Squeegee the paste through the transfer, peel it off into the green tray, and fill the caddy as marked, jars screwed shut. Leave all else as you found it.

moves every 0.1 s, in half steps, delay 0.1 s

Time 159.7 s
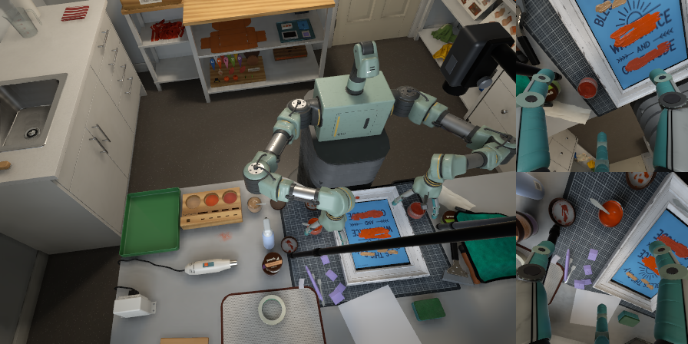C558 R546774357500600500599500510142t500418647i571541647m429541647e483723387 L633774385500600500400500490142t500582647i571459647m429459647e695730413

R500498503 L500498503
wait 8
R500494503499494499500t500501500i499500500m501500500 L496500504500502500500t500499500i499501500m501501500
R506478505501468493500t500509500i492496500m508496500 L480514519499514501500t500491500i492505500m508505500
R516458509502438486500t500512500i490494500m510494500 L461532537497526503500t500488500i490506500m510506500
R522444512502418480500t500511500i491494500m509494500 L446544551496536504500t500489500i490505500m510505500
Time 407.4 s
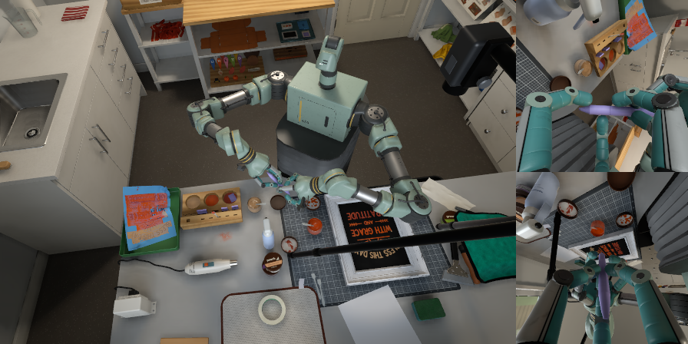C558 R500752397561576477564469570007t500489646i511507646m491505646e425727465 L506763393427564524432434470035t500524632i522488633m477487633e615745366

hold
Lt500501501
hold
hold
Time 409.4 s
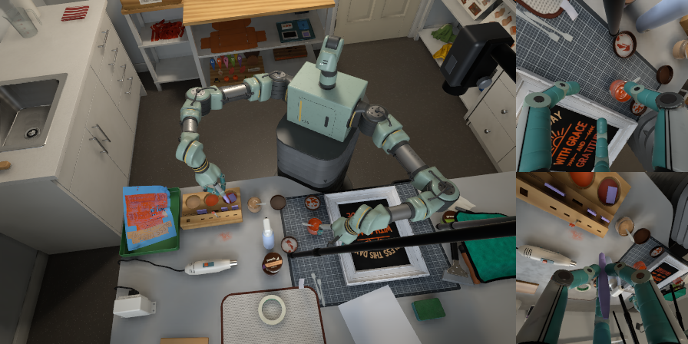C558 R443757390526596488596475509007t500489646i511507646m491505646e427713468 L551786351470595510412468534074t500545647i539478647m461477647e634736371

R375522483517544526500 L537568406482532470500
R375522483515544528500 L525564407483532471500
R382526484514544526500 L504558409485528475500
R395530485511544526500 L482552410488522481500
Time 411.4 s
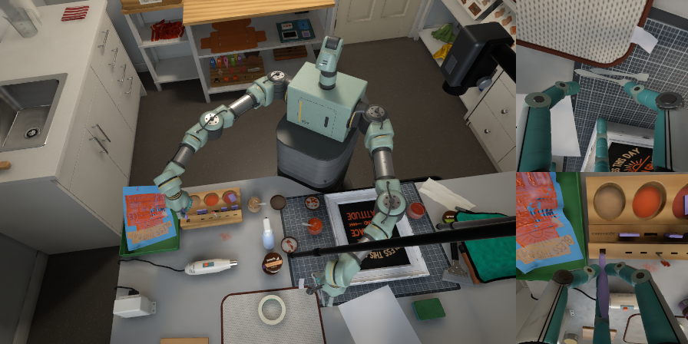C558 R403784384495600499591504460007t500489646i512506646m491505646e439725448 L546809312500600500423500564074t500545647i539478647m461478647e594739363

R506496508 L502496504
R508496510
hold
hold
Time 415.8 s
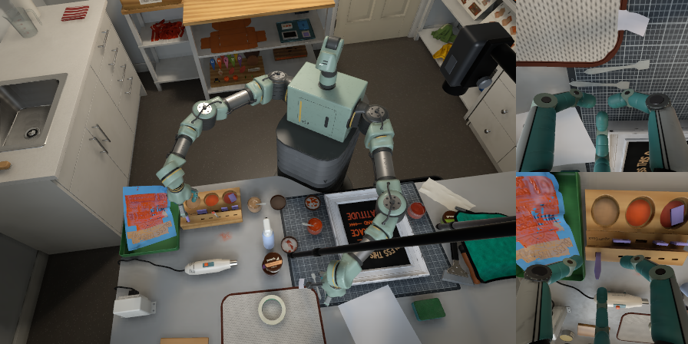C558 R406779390495600499593504464071t500455647i537521647m463521647e432720457 L547812312500600501442499581020t500518633i516491632m484491632e595740363

R552510588501482496500t500474499i524514499m476514499
R555514588503482497500t500475499i523513499m477513499
R555516585503482497500t500485500m485509499
R559522581503482497500t500493500
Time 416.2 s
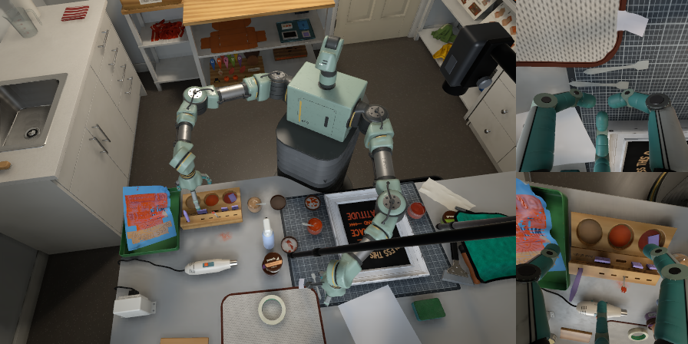C558 R416781406496600499597503475140t500422647i567539647m433539647e421718475 L547812312500600501442500581020t500518633i516491632m484491632e595740363

R563528579501482496500t500498500
R569538576501484496500
R573550569501488496500
R572556560503488497500
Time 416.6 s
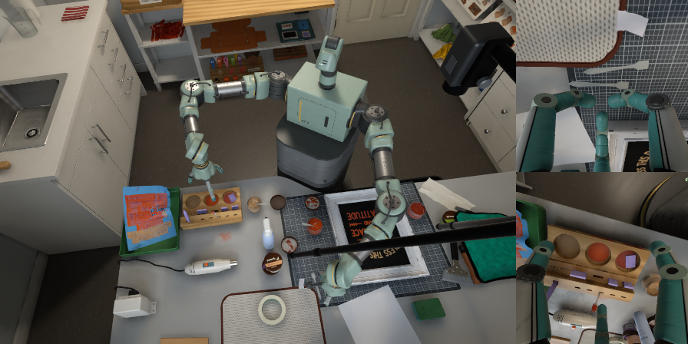C558 R427787420498600499599502485142t500418647i571541647m429541646e417721489 L547812312500600501442500581020t500518633i516491632m484491632e594740363

R572558552503490497500
R559546540503490497500
R537528525
R516510512
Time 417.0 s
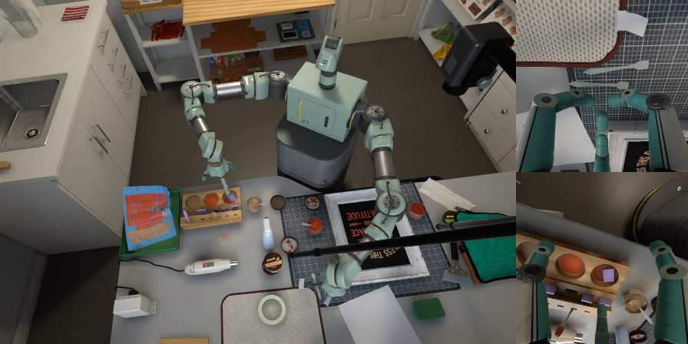C558 R439797428499600500600501492142t500418647i571541647m429541646e415727493 L547812312500600501442500581020t500518633i516491632m484491632e594740363

hold
hold
hold
hold
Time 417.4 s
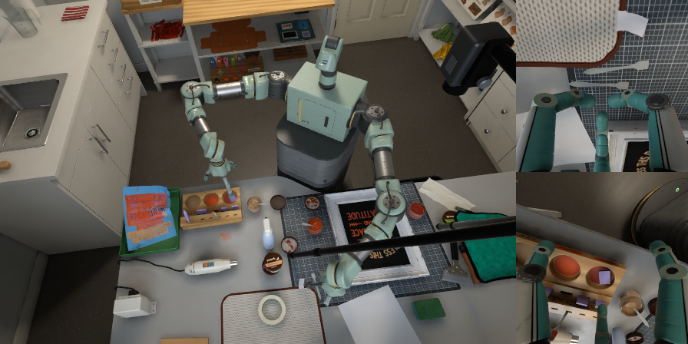C558 R440798429500600500600500492142t500418647i571541647m429541646e414728494 L547812312500600501442500581020t500518633i516491632m484491632e594740363

hold
hold
hold
R500498497
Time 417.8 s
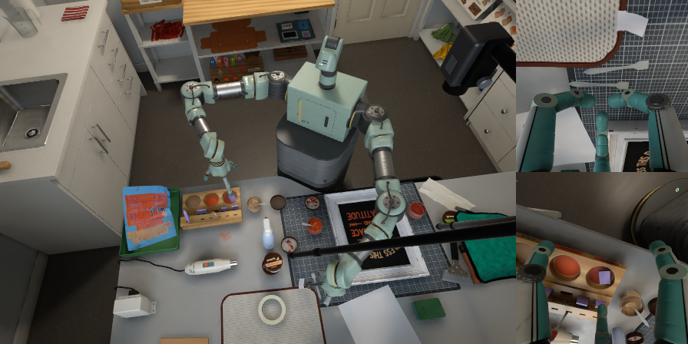C558 R440798429500600500600500492142t500418647i571541647m429541646e414728494 L547812312500600501442500581020t500518633i516491632m484491632e594740363

hold
R500498497
hold
hold
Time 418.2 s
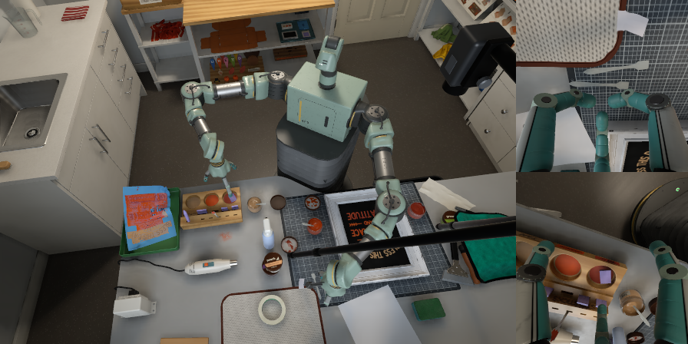C558 R439798428500600500600500492142t500418647i571541647m429541646e415728493 L547812312500600501442500581020t500518633i516491632m484491632e594740363

R499500504500498500500t500501500i499500500m501499500
R488514516500490500500t500510500i492495500m508495500
R474534528500480500500t500512500i490494500m511494500
R468546536500474500500t500511500i491494500m510494500
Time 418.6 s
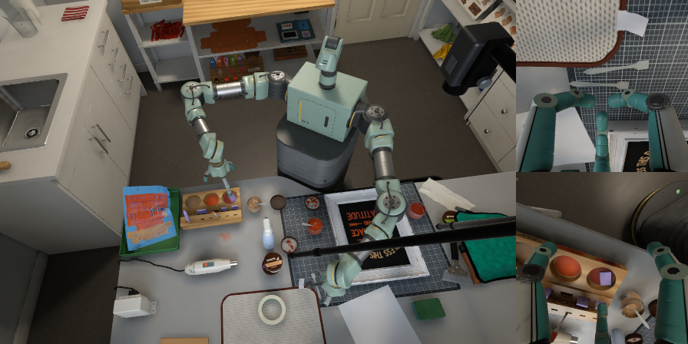C558 R438800429500600501600500495136t500424647i566538647m434538647e414728494 L547812312500600501442500581020t500518633i516491632m484491632e594740363

R470548533499474499500t500503501i497498501m503498501
R481544524t500512502i481489502m518489502
R492538515500492500500t500499499i498499499m501499499
R500524506t500499498
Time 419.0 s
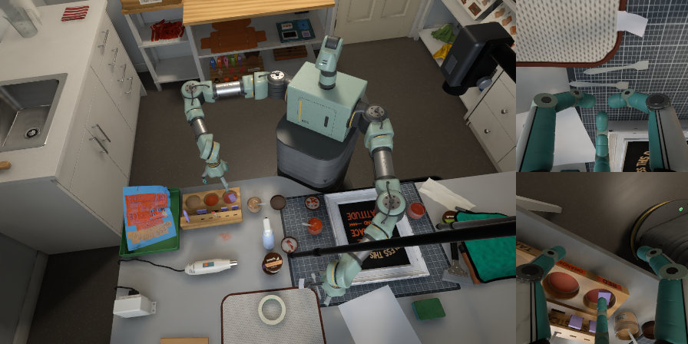C558 R433809434501600500600499509107t500436649i552530649m448530649e413732500 L547812312500600500442500581020t500518633i516491632m484491632e594740363

R503510503t500501499i498499499m502499499
R501506501t500500499i503502499m497502499
R501510501m497502500
R501514501t500498500e502504491
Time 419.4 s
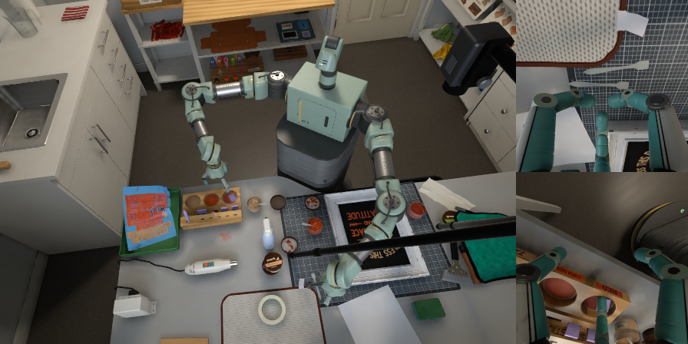C558 R433812435500600500600500510112t500434647i555531647m445531647e413734500 L547812312500600501442500581020t500518633i516491632m484491632e594740363

R501514501e501506490
R501508501i501501500e501502493
R501504501
hold
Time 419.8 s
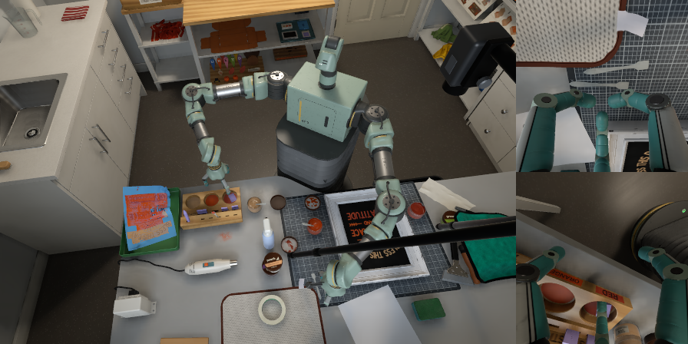C558 R433814435500600501600500510118t500433647i558533646m442533647e413735499 L547812312500600501442500581020t500518633i516491632m484491632e594740363

hold
R504502498
R507504495
R505504491
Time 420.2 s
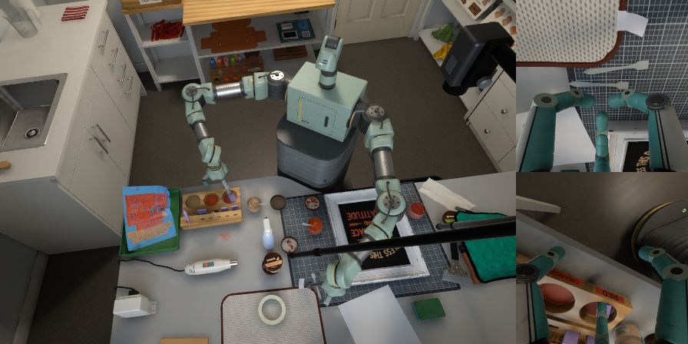C558 R433815434500600500600500510118t500433647i558534647m442533647e413735499 L547812312500600500442500581020t500518633i516491632m484491632e594740363

R502504491
R500504492
R498504490m496501500
R498504490m494501500
